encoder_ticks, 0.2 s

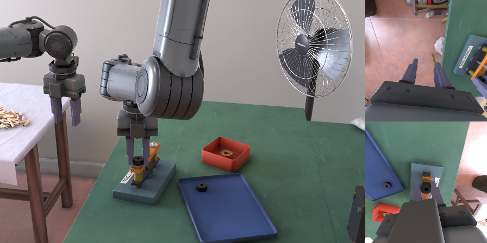R joints -18 -1 -40 94 50 -74 150, 232 -53 104, 0 0 -100, -33 94 0, 26. L joints -15 6 -6 104 -66 -86 -106, 283 167 154, 0 0 -100, 0 -100 0, 42. Torso joints 699. Base. Camera -756 -457 702, 87 26 -42, 30 -95 3
1838,2041,1594,3116,2621,1203,3752,26,1876,2114,1974,3232,1296,1071,841,42,699,0,0,2048

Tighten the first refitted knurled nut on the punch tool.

1831,2020,1609,3110,2652,1217,3760,41,1877,2115,1972,3232,1297,1072,843,42,699,0,0,2048
